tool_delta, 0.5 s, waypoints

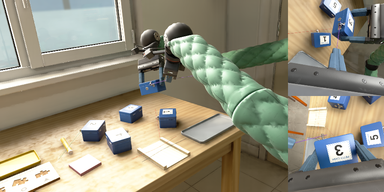R 8 285 955, -5 83 -55, -82 28 50, 90. L 74 240 867, -11 78 62, 29 -57 77, 0. Camera 448, -3 33 94, 100 9 0

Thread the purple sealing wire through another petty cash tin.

R500500499500500500490 L521489529486522517500
